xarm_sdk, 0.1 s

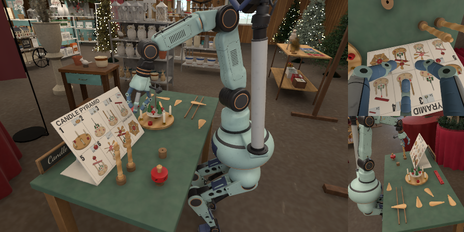R 432 167 249, 23 7 -97, 79 56 23, 40, tips 0 -28 147, 24 14 146, -25 14 147. Base. Camera 240 936 624, 3 -88 -47, -100 -4 2
arm.set_servo_cartesian([432.4, 167.4, 249.4, 166.6, 4.2, 124.3])
arm.set_gripper_position(238)
arm.move_thumb(0.0, -27.9, 146.6)
arm.move_index(24.0, 13.8, 146.4)
arm.move_middle(-24.5, 13.8, 147.0)
base.move(0.0, 0.0, 0.0)

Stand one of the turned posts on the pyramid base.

arm.set_servo_cartesian([437.5, 205.1, 243.2, 169.6, 4.1, 133.0])
arm.move_thumb(0.0, -28.0, 146.6)
arm.move_index(24.1, 13.8, 146.4)
arm.move_middle(-24.7, 13.7, 147.0)
base.move(0.0, 0.1, 0.0)
